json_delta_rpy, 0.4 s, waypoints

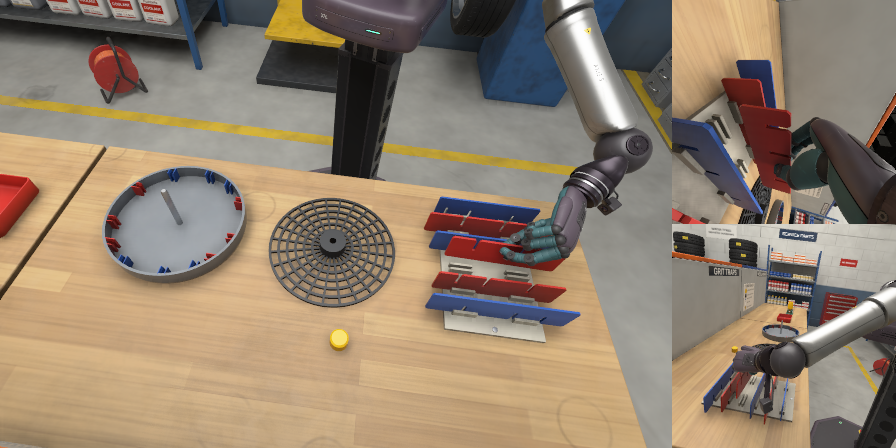R 447 500 102, 32 -70 -64, 92 39 5, 0, tips 15 40 124, 23 54 125, 6 54 126, -10 40 60, -21 39 55. Base. Camera 893 352 630, -54 -22 -82, -45 89 5

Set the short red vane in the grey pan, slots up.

{"arm": {"position": {"x": 29.7, "y": -64.0, "z": 62.9}, "rotation": {"roll": -0.1, "pitch": 0.0, "yaw": -0.1}, "thumb": {"thumb_x": 2.0, "thumb_y": 13.1, "thumb_z": -4.3}, "index": {"index_x": -1.2, "index_y": -5.9, "index_z": -2.2}, "middle": {"middle_x": -0.6, "middle_y": -7.0, "middle_z": -3.2}, "ring": {"ring_x": 0.0, "ring_y": 0.1, "ring_z": -2.2}, "little": {"little_x": -0.3, "little_y": 1.0, "little_z": -2.7}}, "base": {"forward": -0.1, "left": 0.2, "turn_left": 0.0}}
